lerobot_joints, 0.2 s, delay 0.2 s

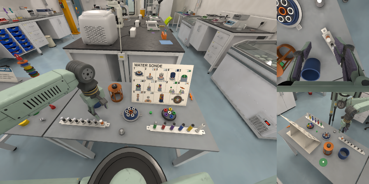R joints -87 110 76 129 66 88 96, 559 109 154, 0 0 -100, -65 76 0, 59. Torso joints 609. Base. Camera 235 -20 581, 68 -17 -71, -24 -97 0
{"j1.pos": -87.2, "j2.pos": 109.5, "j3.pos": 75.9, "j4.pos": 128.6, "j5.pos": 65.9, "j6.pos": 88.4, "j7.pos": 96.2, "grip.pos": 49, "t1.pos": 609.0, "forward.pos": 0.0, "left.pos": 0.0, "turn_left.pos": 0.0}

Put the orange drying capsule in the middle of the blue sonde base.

{"j1.pos": -89.8, "j2.pos": 107.5, "j3.pos": 84.0, "j4.pos": 130.6, "j5.pos": 73.0, "j6.pos": 82.9, "j7.pos": 85.4, "grip.pos": 28, "t1.pos": 609.0, "forward.pos": 0.0, "left.pos": 0.1, "turn_left.pos": 0.0}
